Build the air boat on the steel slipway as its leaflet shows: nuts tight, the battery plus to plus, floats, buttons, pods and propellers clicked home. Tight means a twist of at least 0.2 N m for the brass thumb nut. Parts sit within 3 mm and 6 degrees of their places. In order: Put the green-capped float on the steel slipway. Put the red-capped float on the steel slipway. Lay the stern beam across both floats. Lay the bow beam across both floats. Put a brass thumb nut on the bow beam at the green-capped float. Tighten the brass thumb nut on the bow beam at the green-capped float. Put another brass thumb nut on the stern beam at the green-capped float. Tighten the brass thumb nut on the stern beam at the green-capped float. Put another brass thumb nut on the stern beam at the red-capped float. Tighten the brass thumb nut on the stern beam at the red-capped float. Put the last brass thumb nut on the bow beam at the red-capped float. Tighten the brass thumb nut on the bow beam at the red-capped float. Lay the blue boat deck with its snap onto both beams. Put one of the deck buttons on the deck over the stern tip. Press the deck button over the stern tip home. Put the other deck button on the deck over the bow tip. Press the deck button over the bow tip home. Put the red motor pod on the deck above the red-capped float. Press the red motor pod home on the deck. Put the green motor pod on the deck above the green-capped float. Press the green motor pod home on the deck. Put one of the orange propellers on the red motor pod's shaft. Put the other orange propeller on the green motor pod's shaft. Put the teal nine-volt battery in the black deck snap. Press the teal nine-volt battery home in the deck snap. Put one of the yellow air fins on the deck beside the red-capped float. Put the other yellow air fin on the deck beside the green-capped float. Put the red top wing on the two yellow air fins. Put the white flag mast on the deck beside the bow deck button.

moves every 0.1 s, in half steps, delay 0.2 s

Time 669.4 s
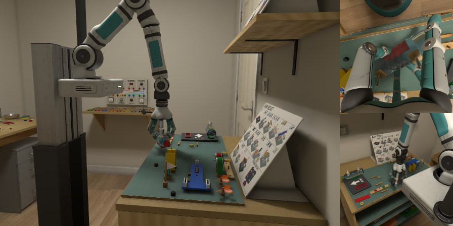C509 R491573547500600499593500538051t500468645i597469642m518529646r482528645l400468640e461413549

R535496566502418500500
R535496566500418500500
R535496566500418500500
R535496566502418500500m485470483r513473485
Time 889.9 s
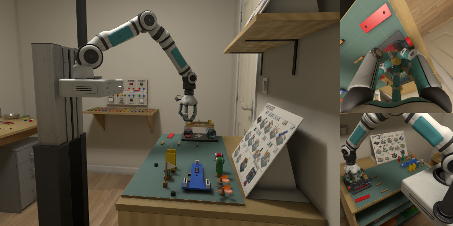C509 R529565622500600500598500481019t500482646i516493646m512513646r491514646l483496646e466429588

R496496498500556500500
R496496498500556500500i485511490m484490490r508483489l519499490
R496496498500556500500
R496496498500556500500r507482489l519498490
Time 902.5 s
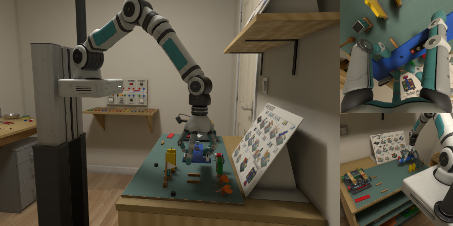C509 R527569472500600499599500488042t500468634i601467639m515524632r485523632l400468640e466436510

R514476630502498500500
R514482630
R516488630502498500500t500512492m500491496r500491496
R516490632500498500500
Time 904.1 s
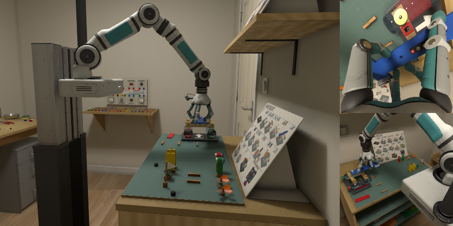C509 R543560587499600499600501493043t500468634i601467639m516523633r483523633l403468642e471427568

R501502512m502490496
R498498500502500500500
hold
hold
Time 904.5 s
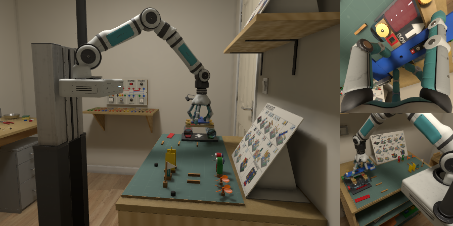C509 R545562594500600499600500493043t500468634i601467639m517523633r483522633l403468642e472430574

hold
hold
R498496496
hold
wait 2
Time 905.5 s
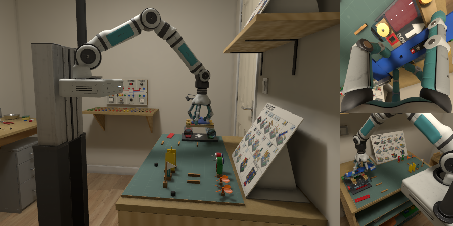C509 R545562594499600501600501494043t500468634i601467639m517523633r483522633l403468642e473430573

R496504498
R496504498
R498504498
R498504498
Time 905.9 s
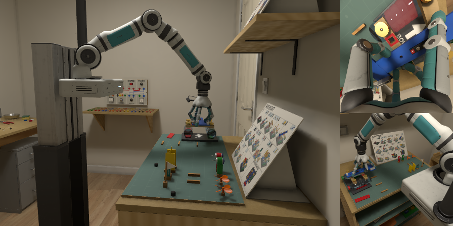C509 R545564594498600502600502495044t500468634i601467639m517523633r483522633l403468642e474432573

hold
hold
hold
R498508498
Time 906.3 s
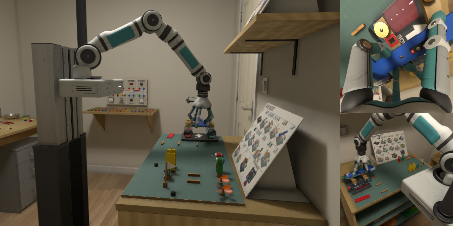C509 R545566594498600502600502495044t500468634i601467639m519523633r483523633l403468642e474433573

R498516498
R498512500
hold
hold
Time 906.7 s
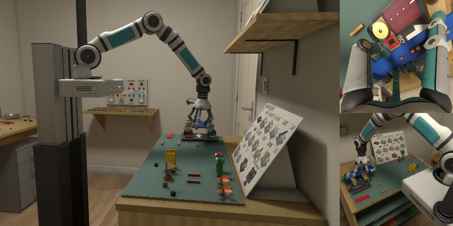C509 R545568594498600502600503495044t500468634i601467639m519523633r483523633l403468642e475434573

hold
Rt500507496m500496499r500495498
Rt500500501i500499500m500499500r500499500l501500500
Rt500499501i500499500m500501500r500501500l501500500
Ri500501500m501501500r499501500l499500500
Rt500498502i500501500m501502500r499502500l499500500
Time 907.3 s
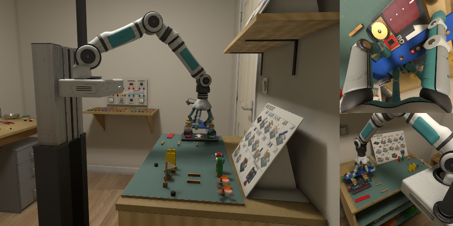C509 R545568594498600502600502495044t500467634i601466639m519523633r483522633l403468642e475434573

Rm501502500r499502500
Rt500494505m503504503r497504502l500500499
Rt500493506i506498495m504506506r496507506l494498495
Rt500495504i509498493m503505505l492497494
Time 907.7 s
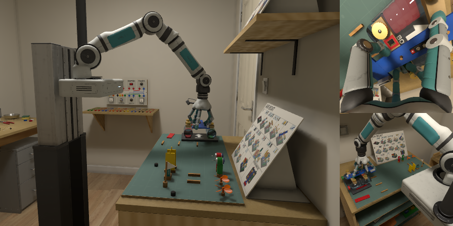C509 R545568594498600502600502495049t500466636i600467639m520525634r482524633l402468642e475434573

Rt500500501i510497492m501503503r498503503l488496491
Rt500502499i507498494l490497492
R498500498t500503497i504499496m500503502l493498494
Rm501504502l496499496
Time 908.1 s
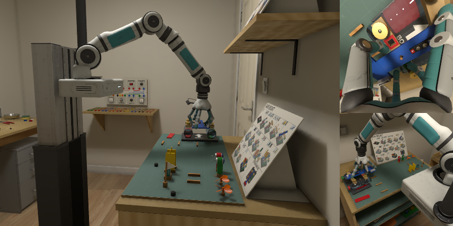C509 R545568594498600502600502495059t500461641i610464632m522528638r478530639l393465634e475434573

Rt500500499i504499497m501505503
Ri502499498
Ri504499496
Rm501506503
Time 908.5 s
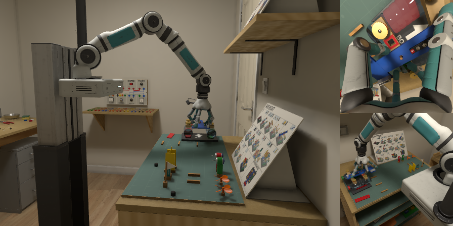C509 R545568594498600502600502495057t500463639i611464631m522528638r478530639l388464630e475434573

Ri501500499l499500500
Rm501506503
R498494498m502507503
R498480498
R498470498
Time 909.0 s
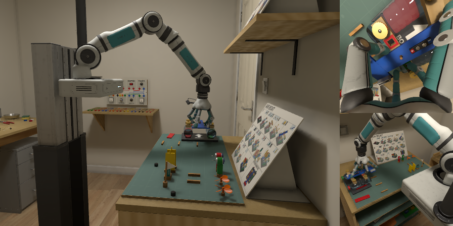C509 R545568594498600502600502495058t500462639i613464629m521529639r478530639l387463629e475434573

R496466498m500498499
R496474498m499496498
R496486498m499496498
hold
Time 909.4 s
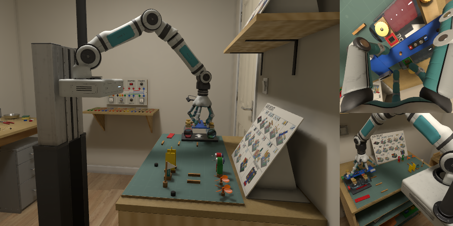C509 R545563594498600502600502495062t500462639i613464629m523535641r478530639l387464629e473431572

hold
hold
Rt500493504m504505504r496506504
Rt500476510m511515508r489516508
Rt500462509m523532509r477533509
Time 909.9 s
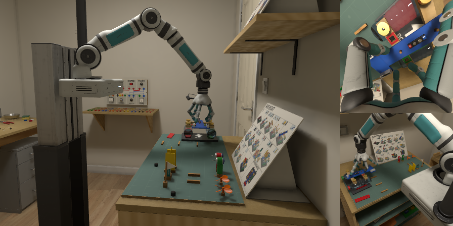C509 R545561594498600502600502495060t500462639i613464629m522531639r478530639l387464629e473430572

Rt500460504m523532505r477532505
Rt500474499m519527499r481527499
Rt500484497m510514497
Rt500493498r495507498
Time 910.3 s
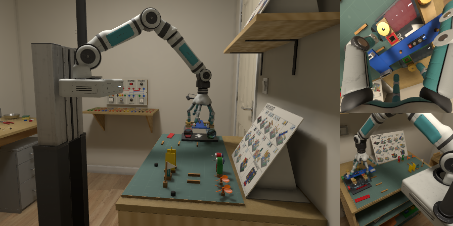C509 R545561594498600502600502495131t500425650i613464629m543559650r458559649l387464629e473430572

Rm502502499
hold
R498496498t500506500m500499500r501498500
R495482491500504500500t500510500m497496500r503495500
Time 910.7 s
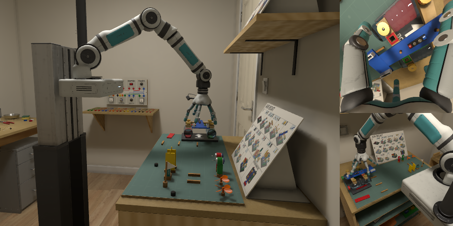C509 R545561594498600502600502495158t500410647i613464629m552572647r447573647l387464629e473430572

R488468481500508500500t500512500m495493500r505493500
R471470453500520498500t500510500m494492500r506492500
R452482422500532498500t500507500m494492500r506492500
R438490399500540500500t500505500m494492500r506491500
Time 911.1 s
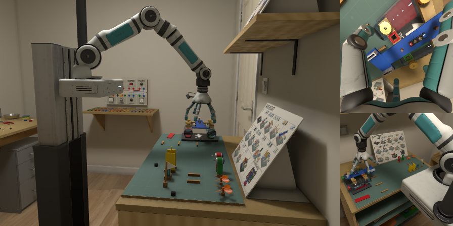C509 R544558592498600502600502492150t500420647i613464629m550568647r451568647l387464629e471427571

R434492386500544500500t500504500m494492500r506491500
R432494384498546500500t500504500m494492500r507491500
R430496384498548500500t500506500m494492500r507491500
R430498386498548502500t500507500m494492500r507491500
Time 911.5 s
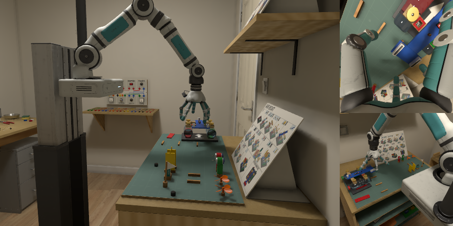C509 R532555572500600503593501464127t500428647i613464629m542558647r458558647l387464629e464417561

R432500384498546502500t500507500m494491500r507491500
R432500384498546500500t500507500m494491500r507491500
R432500384498546500500t500508500m493491500r507490500
R432502384498546502500t500508500m493491500r507490500
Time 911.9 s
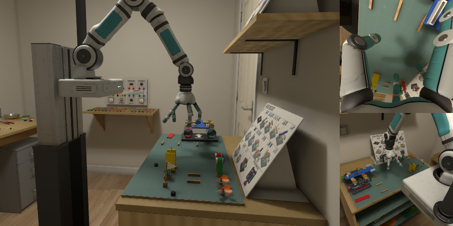C509 R517555547500600502574501433105t500436647i613464629m535548647r466547647l387464629e457410549

R432506384498548502500t500508500m493491500r507490500
R432508384498548502500t500509500m493490500r507490500
R432514386498546502500t500510500m493490500r507490500
R437524395498542502500t500510499m493490499r507490499
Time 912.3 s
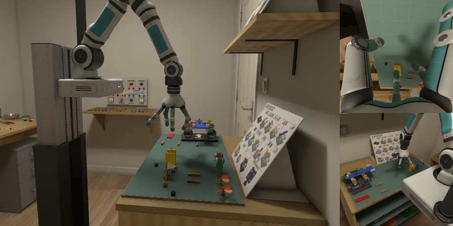C509 R502556522500600501546501411081t500445647i613464629m527538647r474536647l387464629e451407537

R445532410498538500500t500511499m493490499r507490499
R464536438496528500500t500511500m493490500r507491500
R481536468498516502500t500511500m494491500r503496500
R493522487t500511500m497496500r503496500
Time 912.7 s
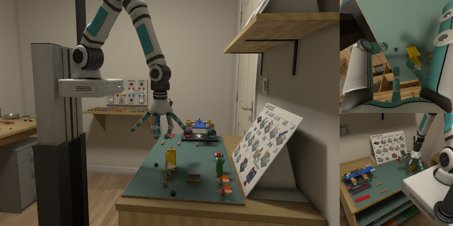C509 R489561499500600501515501401054t500458646i613464629m519526647r483524646l387464629e447409524

Rt500511500m497497500
R498500502498500500500t500506500m499499500r500499500
Rt500502498i499500501m497495498r503496498l501500501
Rt500501500i500499500m499499500r500499500l500499500
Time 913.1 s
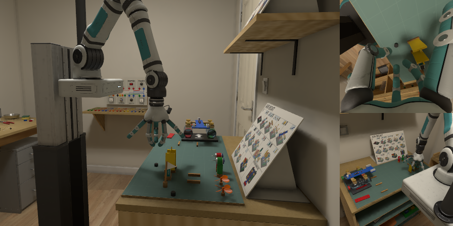C509 R486566495500600500508500400034t500472647i613464629m514519647r487518647l387464629e449412520

Rt500504500
Rt500503499i499500501m499498499r501499499l501500500
Rt500507497i497502503m496494497r504495497l503501503
Rt500501501i500501500m501501500r500501501l499500499
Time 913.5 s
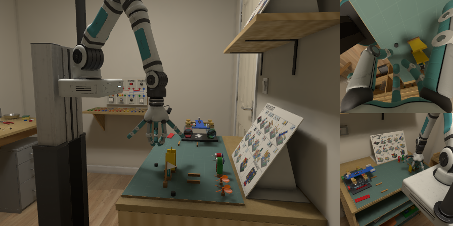C509 R486567495500600500508500400028t500475646i613463629m512517647r488517646l387463629e450412520

Rt500500501m500500499r500500501l498500498
Rt500503499i497501502m499498499r502498499l500500499
Rt500500501i501499499m501502501r499502501l497499497
Rt500499501
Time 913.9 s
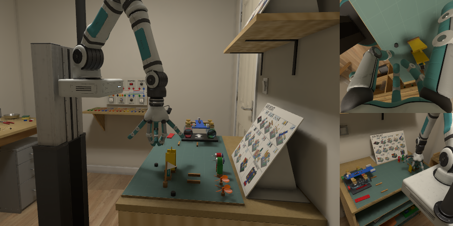C509 R486567495500600500508500400024t500479646i612464630m511515645r489516646l390464632e450412520

R498514502l496499496
R498542502l496499496
R500560500500500498500
R500564498l498499498
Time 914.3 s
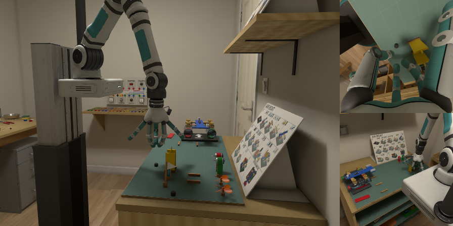C509 R486569495500600500508500400026t500479646i613463629m512517646r488517647l391464632e450413519

R498558500l498499498
R496552500
R496544500l496499496
R498532502
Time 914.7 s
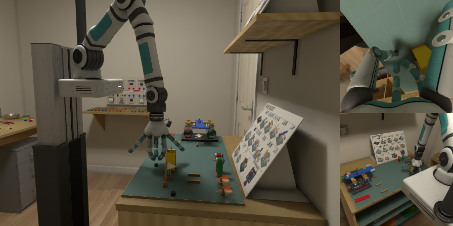C509 R486583495500600500508500400026t500479646i613463629m512517646r488517647l391464633e458423514

R500518502
R498508500l497499498
hold
Rl497499497
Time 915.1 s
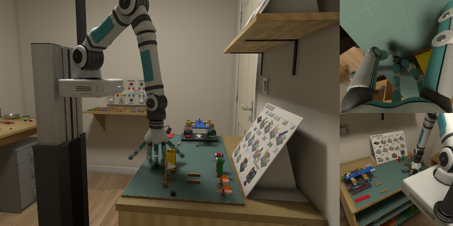C509 R486589495500600500508500400026t500479646i613463629m512517646r488517647l390464632e462429512

Rr499501500
Rt500503500m498497500r501497500
Rt500505500m498496500r502496500
Rm497496500
Rt500505500m497496500r503496500
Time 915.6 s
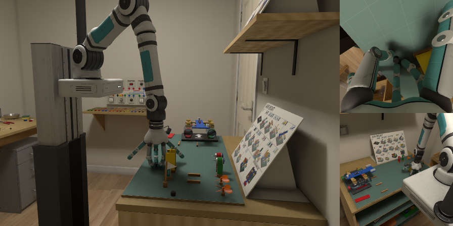C509 R486589495500600500508500400025t500479646i613463629m512517646r488517647l387463629e462429511

Rt500505500m497496500r503496500
Rt500505500m497496500r503496500
Rt500500499m500499500r504495500
R500500502t500503498m498497498r502497498
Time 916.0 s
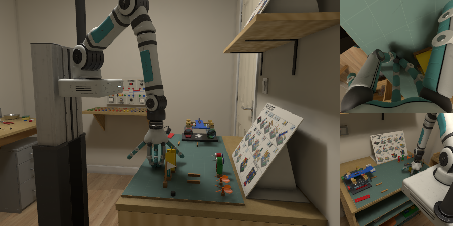C509 R486589495500600500508500400015t500485647i613463629m509512647r491513647l387463629e462429511

Rt500507496i497501502m496494496r504495496l503501503
Rt500512494i494502505m494492494r505493494l506502505
R498492500i494502505m494492494r506492494
R498480500t500511494i494502505m494492495l506502505
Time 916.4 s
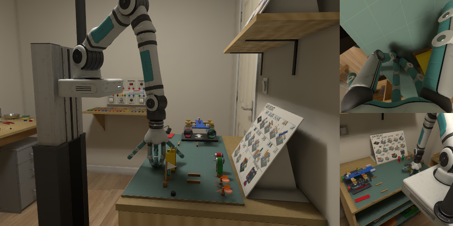C509 R486589495500600500508500400012t500486647i612463630m508511647r492511647l388463629e462429512

R498470500i494502505l506502505
R498468500i494502505l506502505
R498468500i494502504l506502504
R498468500i494502504l506502504
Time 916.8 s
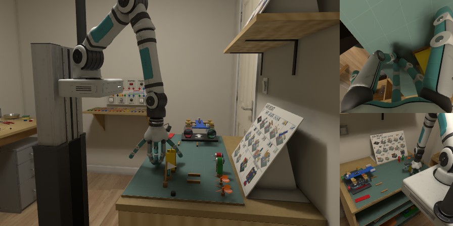C509 R486586495500600500508500400011t500487646i605466636m508511646r492511646l395466636e460426513

R498468500i494502504m495492495l505502503
R500468500i493502504r505492495l506502503
R498470502
R498470502l505501502
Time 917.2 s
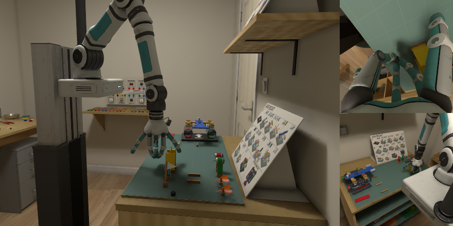C509 R486579495501600500508500400011t500487646i598468641m508511646r492511646l402468641e457421515

R501462506502498500500i497501501l505502502
R508450517502494500500
R524446543500488500500i497501501
R540452577500482500500
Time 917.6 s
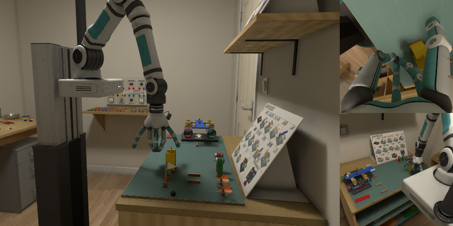C509 R486572496500600500508500400011t500487646i592470644m508511646r492511646l409470644e453416518

R552462600500478500500
R559474609500478500500
R558482611500476500500
R558488613500476500500
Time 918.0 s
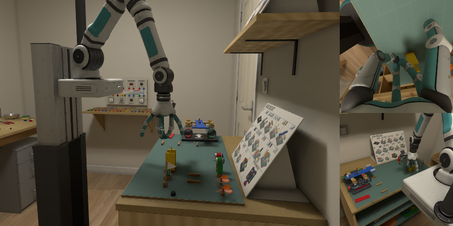C509 R495562510500600500521500402011t500487646i589471645m508511646r492511646l411471645e451409530

R558492613502476500500
R560494613502476500500
R560494611502476498500
R560496611502476498500
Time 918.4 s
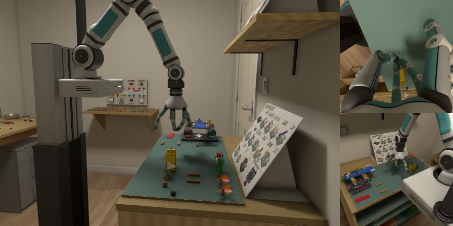C509 R508559535500600499538499407011t500487646i589471645m508511646r492511646l411471645e456409544

R560496611502476498500
R560498611502476500500
R560498611502476500500
R558498611502474498500
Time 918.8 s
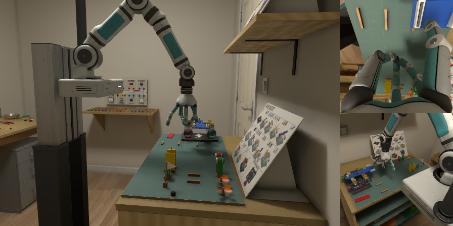C509 R522558560500600499554499416011t500487646i589471645m508511646r492511646l411471645e462414557

R557498609500476498500
R555498603500478498500
R545502583502482498500
R530506556502486500500
